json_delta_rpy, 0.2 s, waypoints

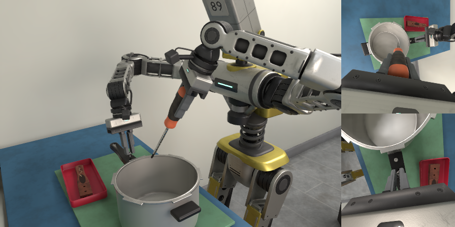R 458 -87 161, -1 25 -97, 100 3 0, 10. L 402 146 369, 28 -38 -88, -37 -89 27, 35. Base. Camera 766 728 611, -47 -81 -35, -86 52 -3

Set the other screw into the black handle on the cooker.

{"right": {"position": {"x": 0.0, "y": 3.6, "z": -5.1}, "rotation": {"roll": 0.0, "pitch": -0.1, "yaw": -0.1}, "grip": 0.07}, "left": {"position": {"x": -0.1, "y": -0.1, "z": 0.4}, "rotation": {"roll": -0.1, "pitch": -0.1, "yaw": 0.0}, "grip": 0.23}}
